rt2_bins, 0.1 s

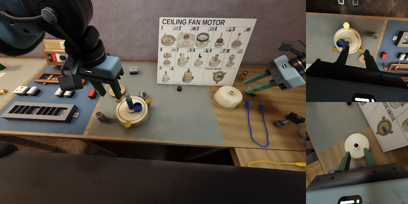R 521 -371 933, 12 49 -86, 97 -24 0, 40. L 400 153 992, 1 1 -100, 17 98 1, 46. Base. Camera 203 5 1244, 57 4 -82, 6 -100 0

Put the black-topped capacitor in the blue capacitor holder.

0 128 128 128 128 128 128 161 123 140 123 128 129 113 149 128 128 128
